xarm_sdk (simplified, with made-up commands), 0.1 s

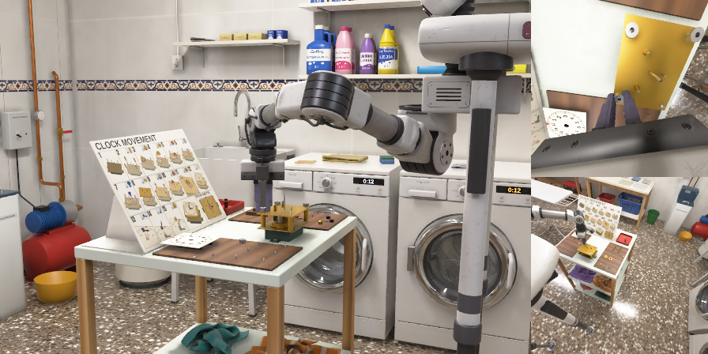R 640 39 81, 0 0 -100, -94 -35 0, 15. Base. Camera 53 1456 403, 37 -91 -16, -93 -38 0
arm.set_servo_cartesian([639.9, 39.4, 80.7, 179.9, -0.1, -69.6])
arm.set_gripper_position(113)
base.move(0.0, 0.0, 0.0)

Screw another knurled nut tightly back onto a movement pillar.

arm.set_servo_cartesian([639.9, 39.4, 80.7, 179.9, -0.1, -81.6])
arm.set_gripper_position(1)
base.move(0.0, -0.2, 0.0)
